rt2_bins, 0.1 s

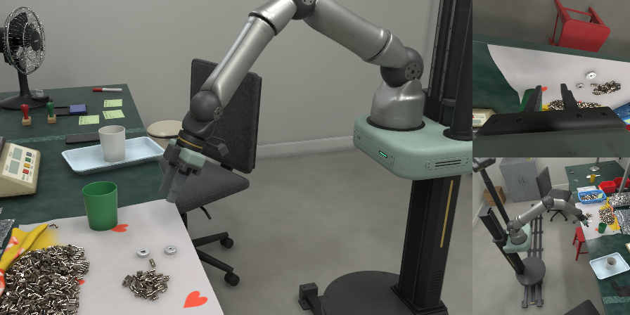R 733 156 83, 47 12 -87, -26 96 -1, 38. Base. Camera 885 1295 638, -25 -89 -38, -96 27 0

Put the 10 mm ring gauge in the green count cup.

0 127 146 126 128 129 134 168 128 128 128
